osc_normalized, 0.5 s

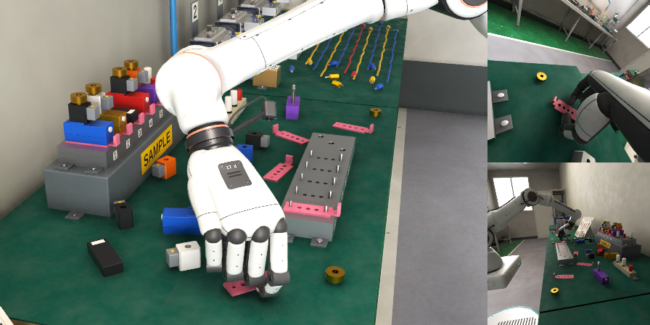R 530 454 1, -2 1 -100, -69 73 3, 10, tips 24 43 155, 25 87 157, 9 62 91, -14 58 82, -30 58 75. Base. Camera 350 1157 517, 24 -88 -41, -96 -27 2

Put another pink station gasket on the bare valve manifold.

[-0.041, -0.270, 0.404, -0.001, -0.008, -0.159, 1.00, 0.000, 0.007, -0.003, 0.000, -0.009, -0.006, 0.000, 0.013, -0.011, -0.005, 0.012, -0.013, -0.002, 0.003, -0.006, 0.000, 0.000, 0.000]
